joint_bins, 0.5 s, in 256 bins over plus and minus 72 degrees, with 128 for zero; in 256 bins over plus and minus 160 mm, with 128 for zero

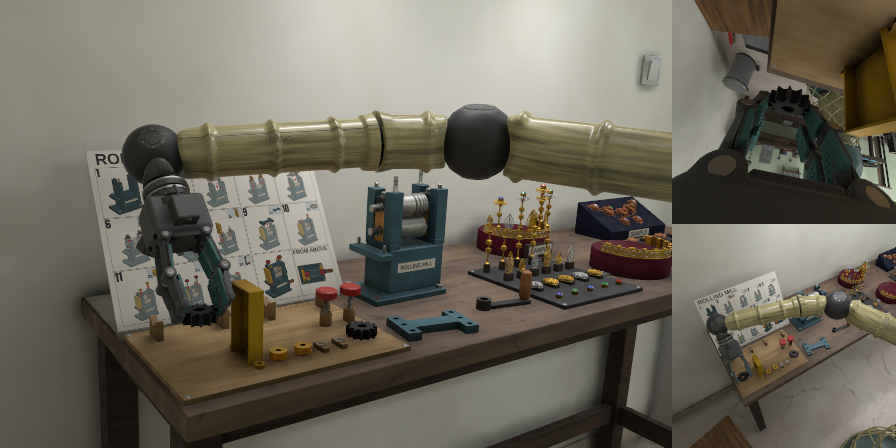R joints 93 15 82 54 139 100 -105, 845 34 110, -59 38 -71, -56 -83 1, 46. Torso joints 541. Base. Camera 369 740 400, 37 -90 -22, -92 -39 4

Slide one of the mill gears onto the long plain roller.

144 138 116 144 120 124 159 83 128 128 128 128
